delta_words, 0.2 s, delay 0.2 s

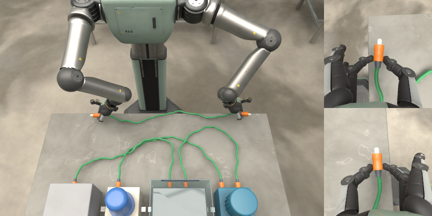R -375 1221 672, -57 82 4, -1 -5 100, 19, tips 0 -20 145, 23 88 141, 0 17 147, -23 87 141. L 436 1222 677, 57 82 -2, -11 5 -99, 18, tips 0 20 144, 23 -80 144, 0 -16 146, -23 -82 144. Base. Camera 1286, -1 86 50, 100 1 0

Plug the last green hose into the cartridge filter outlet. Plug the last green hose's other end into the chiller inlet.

R left 1 up 8 near 1 ccw 1 tipright 1 close 15t500510496i500503498m500485494r500501499 L left 4 up 10 near 2 cw 1 tipleft 1 close 15t500480491i500499500m500530485r500501499 B500500500
